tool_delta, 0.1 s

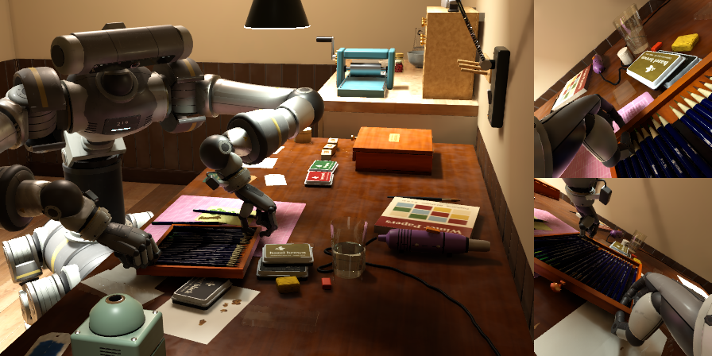R -236 522 1087, 20 96 22, 97 -17 -17, 2, tips 14 26 91, 16 44 91, 6 37 53, -8 34 49, -18 34 44. L -23 529 1246, -5 100 -6, -99 -4 13, 1, tips 15 -28 90, 16 -46 92, 5 -37 53, -8 -34 48, -18 -34 43. Camera 545, 0 30 95, 100 1 0

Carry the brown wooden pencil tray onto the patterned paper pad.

R503503491502505501498t502514492i503488491m500501500r500501499l500501499 L500501485498495500499t502487492i503512492m500500500r500500500l500500500
